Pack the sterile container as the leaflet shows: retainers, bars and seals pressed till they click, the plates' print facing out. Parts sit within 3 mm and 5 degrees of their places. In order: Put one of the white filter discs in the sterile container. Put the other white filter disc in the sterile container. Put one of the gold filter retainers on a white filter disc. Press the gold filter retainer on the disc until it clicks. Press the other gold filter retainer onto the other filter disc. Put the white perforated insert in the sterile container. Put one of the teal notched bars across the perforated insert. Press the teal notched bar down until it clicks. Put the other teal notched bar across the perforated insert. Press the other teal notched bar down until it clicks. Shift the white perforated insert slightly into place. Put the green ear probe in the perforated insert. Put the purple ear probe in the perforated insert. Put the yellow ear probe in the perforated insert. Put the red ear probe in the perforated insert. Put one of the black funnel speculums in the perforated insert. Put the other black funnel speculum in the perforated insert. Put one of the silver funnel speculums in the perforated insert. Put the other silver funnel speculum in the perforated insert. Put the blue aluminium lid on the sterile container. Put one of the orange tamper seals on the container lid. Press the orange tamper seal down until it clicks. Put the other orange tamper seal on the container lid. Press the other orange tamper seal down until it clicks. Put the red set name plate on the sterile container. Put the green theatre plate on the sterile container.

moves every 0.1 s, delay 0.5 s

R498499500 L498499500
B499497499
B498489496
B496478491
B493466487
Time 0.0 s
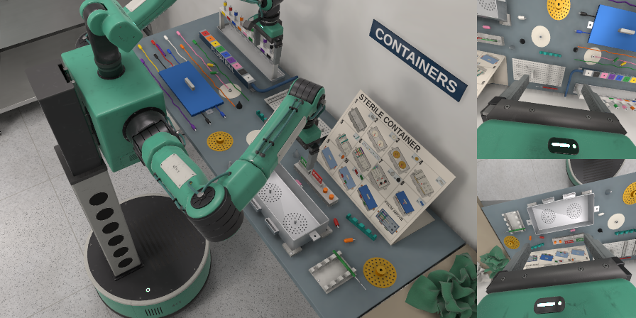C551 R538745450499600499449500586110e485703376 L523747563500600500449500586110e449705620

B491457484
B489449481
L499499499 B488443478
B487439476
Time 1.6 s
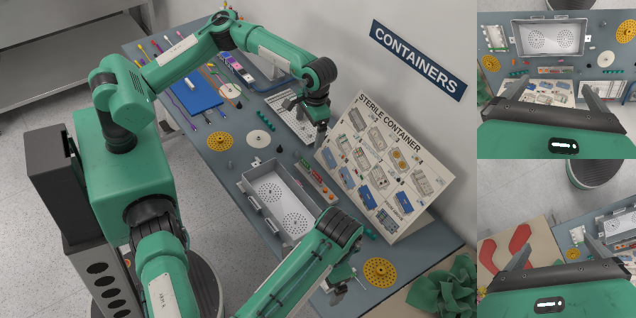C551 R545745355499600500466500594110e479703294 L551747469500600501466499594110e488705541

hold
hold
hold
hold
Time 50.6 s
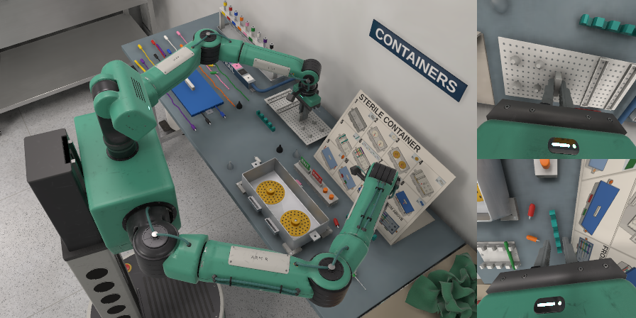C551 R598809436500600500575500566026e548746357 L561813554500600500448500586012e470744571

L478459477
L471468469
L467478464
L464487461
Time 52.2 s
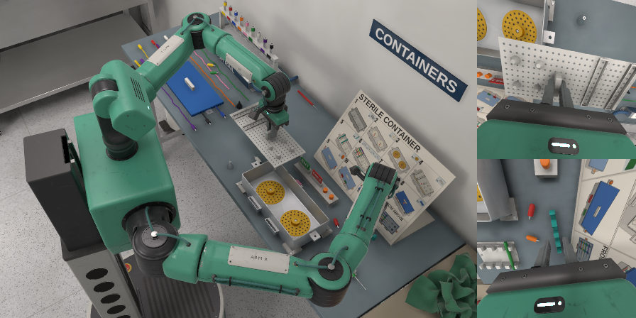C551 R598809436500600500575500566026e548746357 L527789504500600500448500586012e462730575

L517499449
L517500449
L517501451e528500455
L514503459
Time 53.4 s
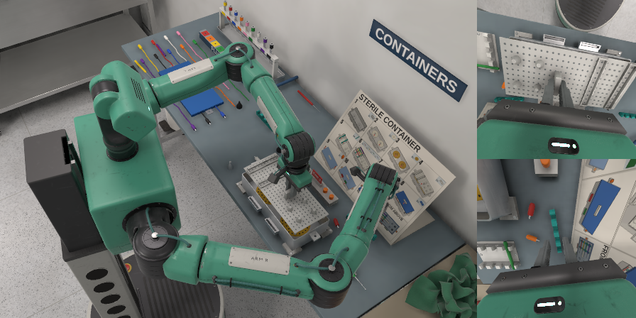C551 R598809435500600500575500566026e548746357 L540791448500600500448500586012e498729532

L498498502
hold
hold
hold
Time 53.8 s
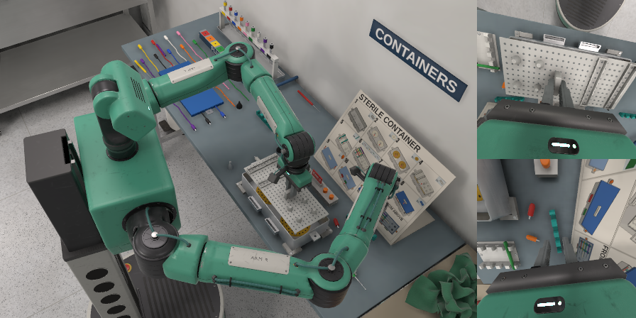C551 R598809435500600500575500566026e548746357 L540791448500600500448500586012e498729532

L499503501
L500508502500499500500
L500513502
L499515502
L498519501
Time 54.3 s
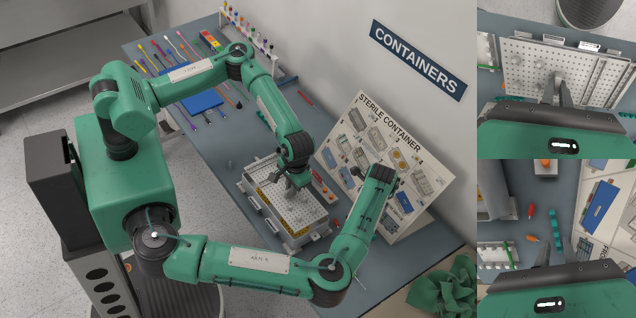C551 R598809435500600500575500566026e548746357 L540791449500600500448500586012e498729532

L499522501
L499523500
L498522501
L498518501
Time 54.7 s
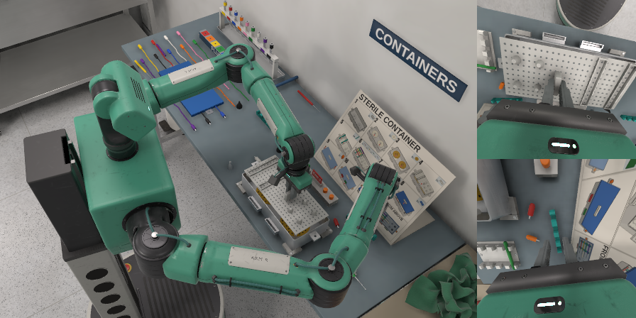C551 R598809435500600500575500566026e548746357 L540796449500600500448500585012e498730532

L499514501
L499509501
L499504500
hold
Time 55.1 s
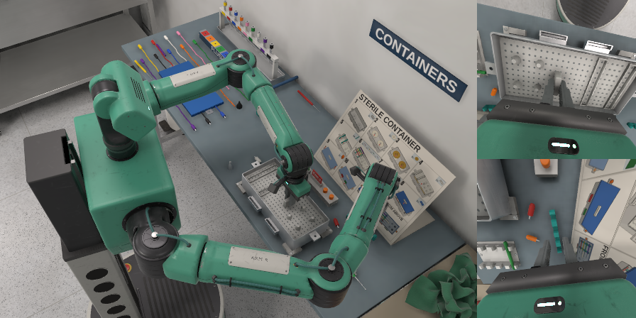C551 R598809435500600500575500566026e548746357 L540806449500600500448500585012e499736532

hold
hold
L499498502
L500496503
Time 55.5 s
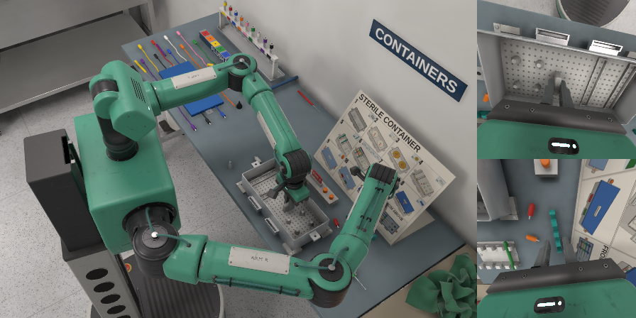C551 R598809435500600500575500566026e548746357 L540811449500600500448500585012e499740532

hold
L500498501
hold
L499500501501500500517
hold
L499499501500499500500
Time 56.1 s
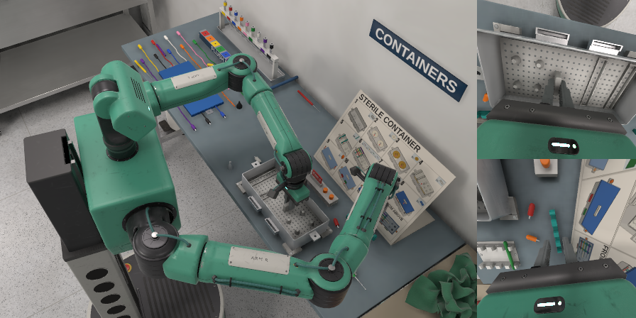C551 R598809435500600500575500566026e548746357 L540811450500600500448500585012e499740532

L499499500
L499498500
L498494500
L498488501
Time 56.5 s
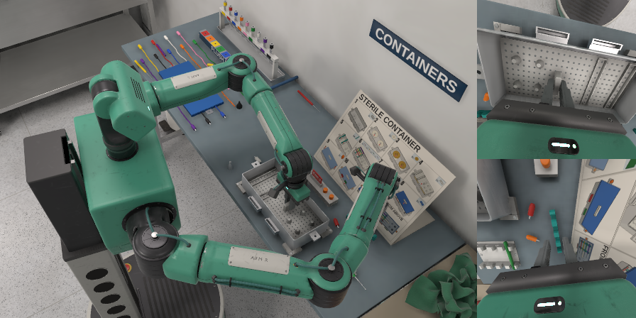C551 R598809435500600500575500566026e548746357 L540811450500600500448500585024e499740532

L499483501
L498481503500500500497
L496484516500495500500
L494488532500489500500
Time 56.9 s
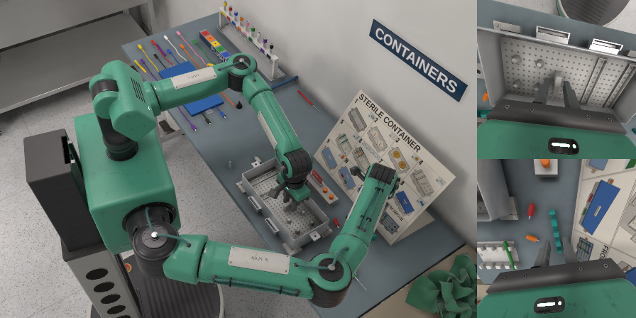C551 R598809435500600500575500566026e548746357 L541811450500600500447500585029e499740532

L492492542500484500500e481491533
Re501498504 L491495544500482500500e479494534
L492497543500481500500e478497533
L492498543500481500500e477500532
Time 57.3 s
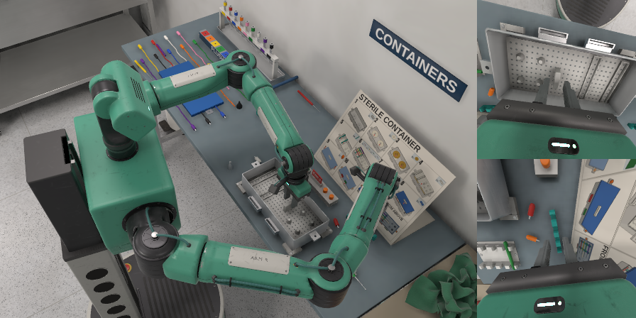C551 R598809435500600500575500566026e548746357 L540805450500600500447500585026e499736533

L492499543500481500500e477500529
L492499543500482500500
L492499543500482500500
L492499543500481500500
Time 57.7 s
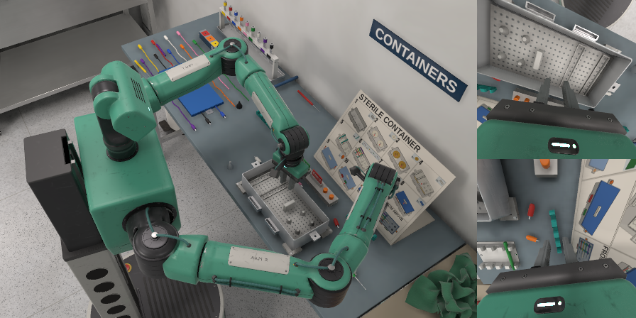C551 R598809436500600500575500566026e548746357 L538801466500600500431500572026e491733546

L493499543501481500500
R499499500 L492499543501482500500
L492499543500482500500
L492499543500481500500
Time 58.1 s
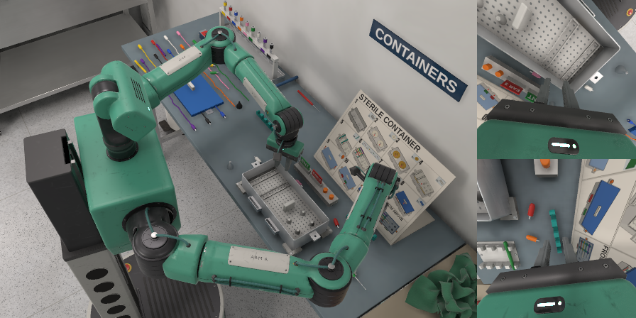C551 R598809435500600500575500566026e548745357 L535801484500600500413500550026e481732559

L492499543500481500500e475499516
L493499543501481500500
L493499543501482500500
L492501543500482500500
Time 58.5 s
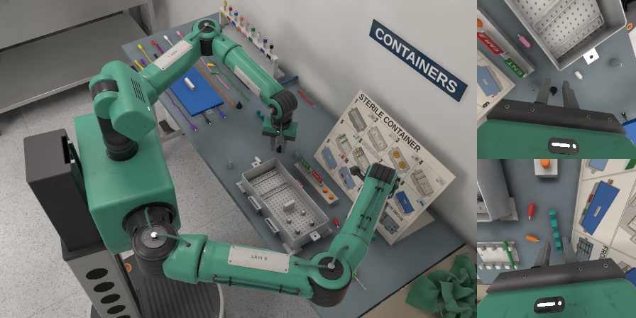C551 R598809436500600500575500566026e548745357 L533801503500600500403500524026e469733570

L492502543500481500500
L492503542500481500500
L492505541500482500500
L493508540500482500500e482503507
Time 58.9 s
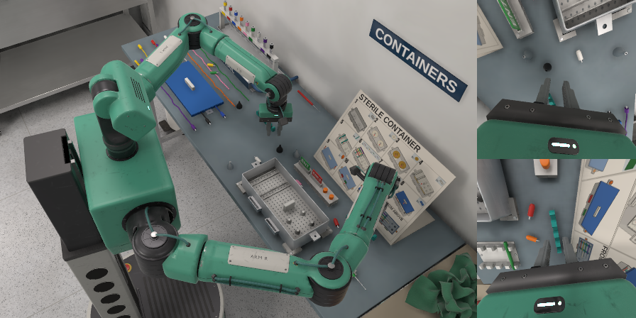C551 R598809436500600500575500566026e548745357 L530801519500600500400500499026e457733579

L494513532501485500500
L496516522501490500500
L498512511
L499504503500499500500
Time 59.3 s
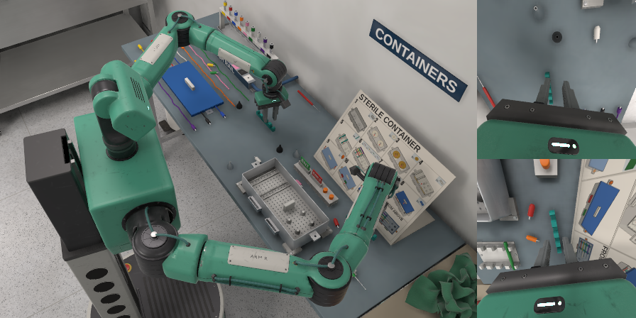C551 R598809436500600500575500566026e548745357 L527802540500600500405500468026e445735585

hold
hold
hold
hold
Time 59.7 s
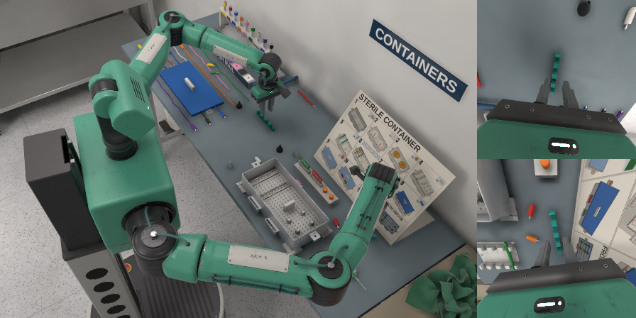C551 R598809436500600500575500566026e548745357 L525808555500600500414500449026e438737587

hold
L500498498
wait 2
L499499499
hold
L499503499
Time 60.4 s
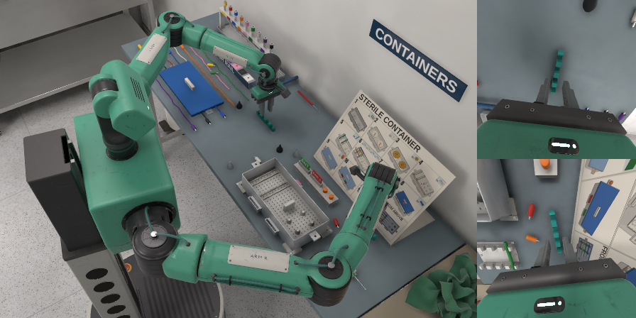C551 R598809436500600500575500566026e548745357 L525809556500600500415500448026e438737587

L499509499
L500514499
L500517499
L499517499
L499514500
L500510500
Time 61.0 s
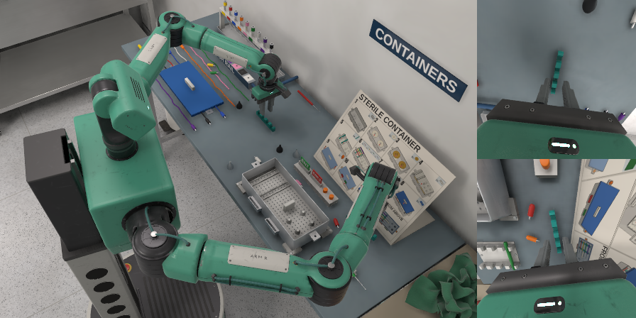C551 R598809436500600500575500566026e548745357 L525809555500600500415500448026e438737587

L499507499
L499503499
hold
L500499499500500500475
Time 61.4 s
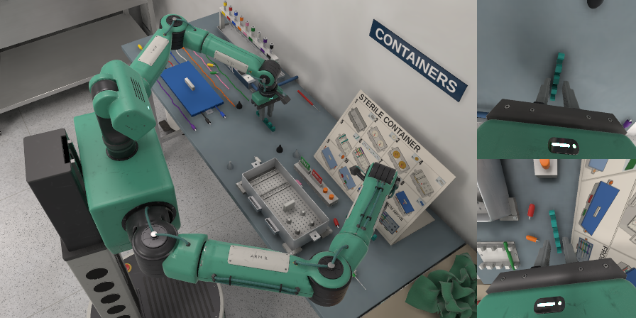C551 R598809436500600500575500566026e548745357 L525816555500600500415500448026e439740587

hold
L499499499
hold
L499496499
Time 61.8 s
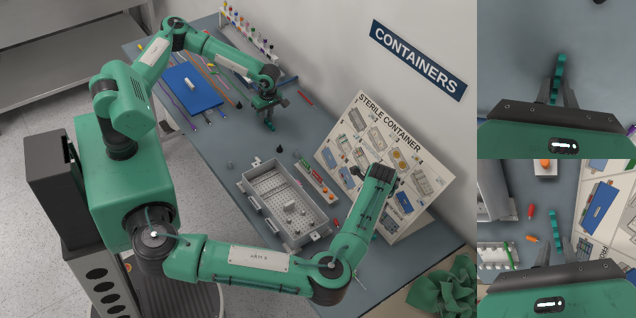C551 R598809436500600500575500566026e548745357 L525820555500600500414500448026e440742587

L499492499
L499482497
L499468493e501486499
L498461485500497500500
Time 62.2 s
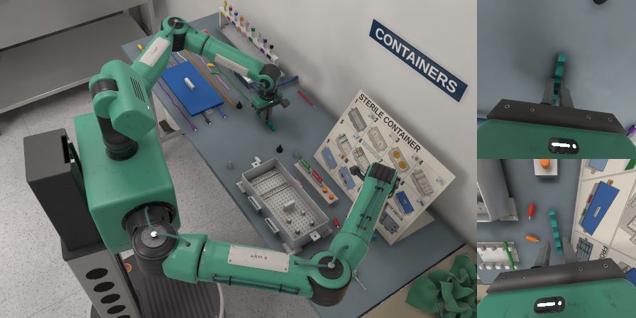C551 R598809436500600500575500566026e548745357 L525820555500600500414500448011e440742587

L498464476500492500500
L498472470501486500500
L498480467500481500500
L497486466500478500500
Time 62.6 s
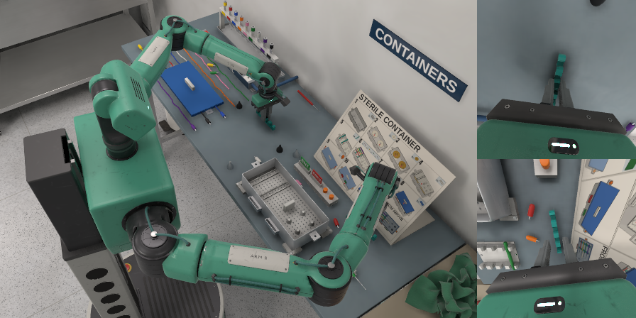C551 R598809436500600500575500566026e548745357 L525817555500600500415500448011e439741587

L497490466500477500500
L497493465500477500500
L497495464500477500500e519492491
L497497464500476500500
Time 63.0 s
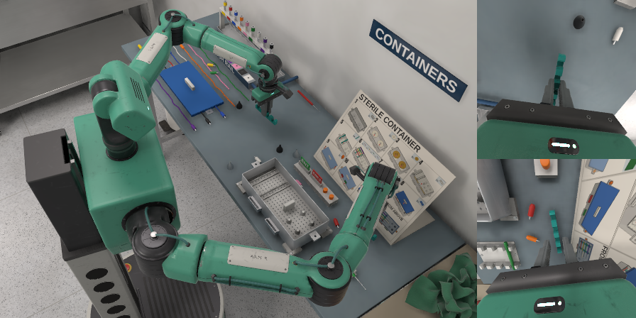C551 R598808436500600500575500566026e548745357 L525802546500600500421501439011e441734586

L497498463500476500500
L498499464500477500500
L498499464500477500500
L497499464499477500500
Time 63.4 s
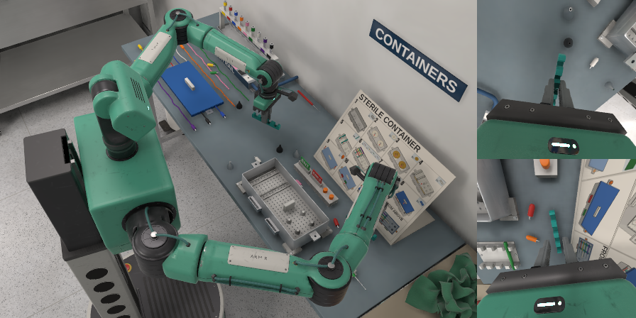C551 R598809436500600500575500566026e548745357 L524798532500600500446501416011e447732584

L496500464499477500500
L497500464500477500500
L497500464500477500500e525494481
L497500464500476500500
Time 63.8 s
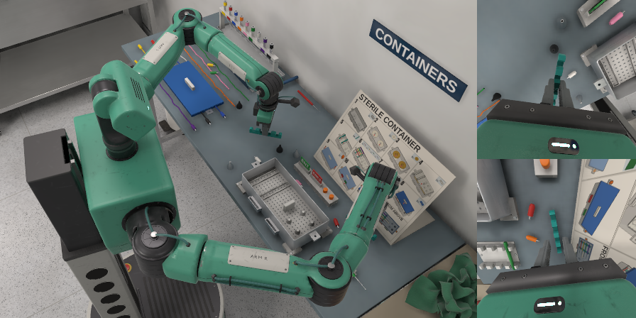C551 R598809436500600500575500566026e548745357 L523797516500600501478501403011e455729579

L497501465500476500500
L497502466500479500500
L498504469500484499500
L498504478500490499500
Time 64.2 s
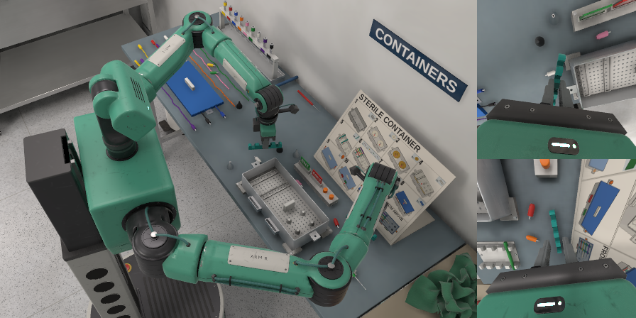C551 R598809436500600500575500566026e548745357 L522798501500600500512500401011e464728573

L498502490
hold
hold
hold
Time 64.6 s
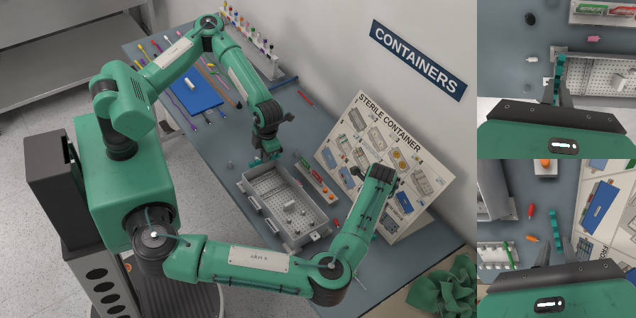C551 R598809435500600500575500566026e548745357 L521798487500600500541501409011e474726565

hold
hold
L499500501
hold
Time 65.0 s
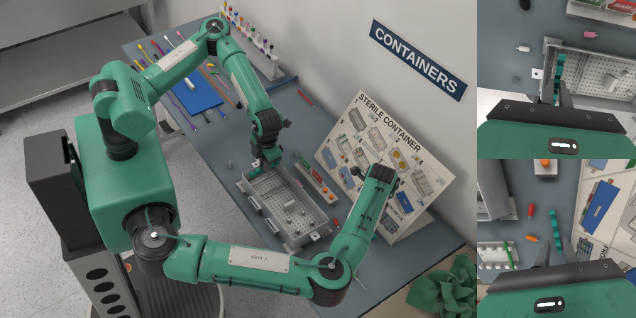C551 R598809435500600500575500566026e548745357 L520800480500600500552500414011e478726561

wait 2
L499501502
L499504503
L499509502
L499513500
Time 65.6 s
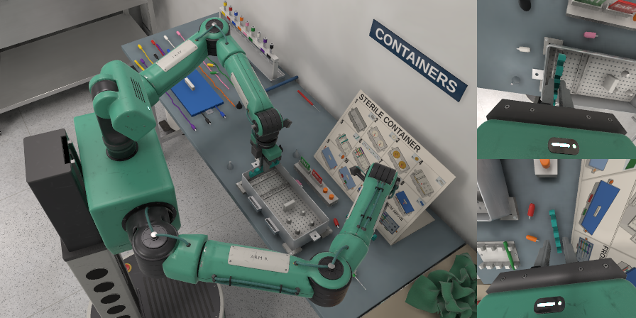C551 R598809435500600500575500566026e548745357 L520800480500600500552500414011e478726561

L499516500500499500500
L499517500
L499516500
L499514500
L499509500
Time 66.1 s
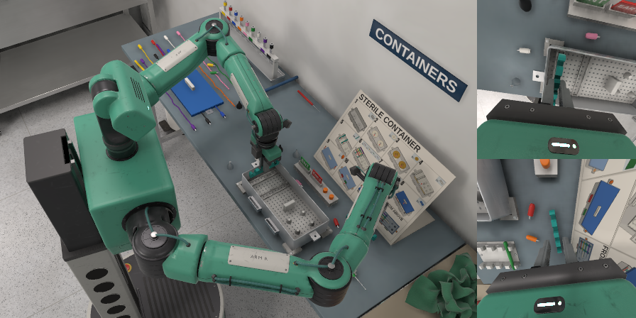C551 R598809435500600500575500566026e548745357 L520802481500600500552500414011e478727562

L499505500
hold
hold
hold
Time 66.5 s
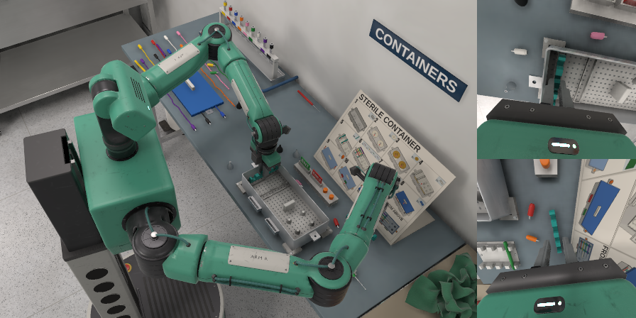C551 R598809435500600500575500566026e548745357 L520809481500600500552500415011e479732561

L498502500499501501510
L498502500499501501507
L498501500500500501500
Le502497497
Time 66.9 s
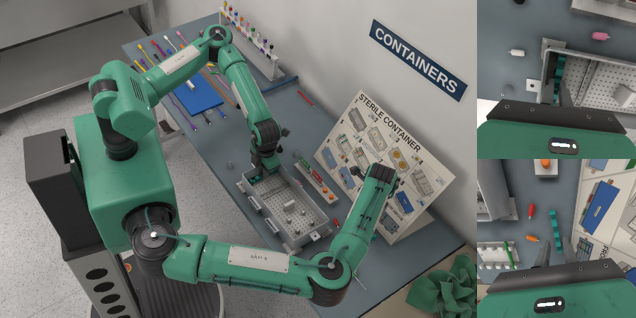C551 R598809435500600500575500566026e548745357 L520812481501600501553500415011e479733561

L499495500
L499490500
L499488500
L499492500
hold
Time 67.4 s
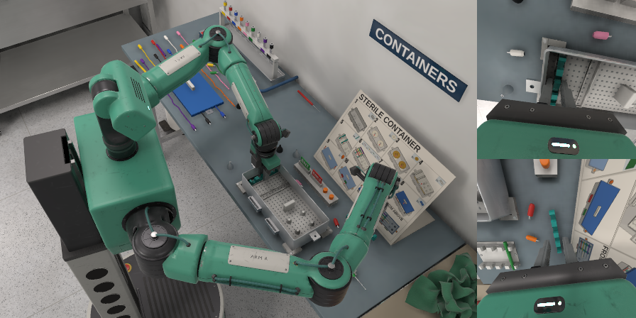C551 R598809436500600500575500566026e548745357 L520813481500600500552500415018e479734561

L499499500
L499499500500500500482
hold
hold
